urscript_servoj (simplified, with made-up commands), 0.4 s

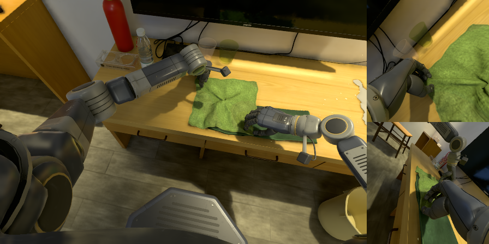R joints 77 53 -99 94 101 -51 -70, 445 -165 525, 16 27 -95, 32 89 31, 19, tips 15 30 125, 21 63 125, 4 64 125, -13 64 122, -28 66 109. L joints 15 60 -75 62 33 -58 42, 639 37 516, 0 -1 -100, -99 17 0, 19, tips 15 -30 124, 21 -63 125, 4 -64 125, -12 -65 122, -27 -66 109. Torso joints 259. Camera 98 13 1104, 49 10 -87, 20 -98 0
right: servoj([1.3526, 0.9267, -1.7325, 1.6361, 1.7678, -0.8970, -1.2168])
right: rq_move(205)
right: set_thumb([0.015, 0.030, 0.125])
right: set_index([0.021, 0.063, 0.125])
right: set_middle([0.004, 0.064, 0.125])
right: set_ring([-0.013, 0.064, 0.122])
right: set_little([-0.028, 0.066, 0.109])
left: servoj([0.2539, 1.0461, -1.3123, 1.0799, 0.5820, -1.0057, 0.7288])
left: rq_move(206)
left: set_thumb([0.015, -0.030, 0.124])
left: set_index([0.021, -0.063, 0.125])
left: set_middle([0.004, -0.064, 0.125])
left: set_ring([-0.012, -0.065, 0.122])
left: set_little([-0.027, -0.066, 0.109])
set_torso([0.259])

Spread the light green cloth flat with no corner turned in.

right: servoj([1.3508, 0.9207, -1.7343, 1.6246, 1.7683, -0.8985, -1.2272])
right: rq_move(185)
right: set_thumb([0.016, 0.022, 0.125])
right: set_index([0.021, 0.064, 0.125])
left: servoj([0.2388, 1.0538, -1.2988, 1.0161, 0.6054, -0.9704, 0.6865])
left: rq_move(205)
left: set_index([0.021, -0.064, 0.126])
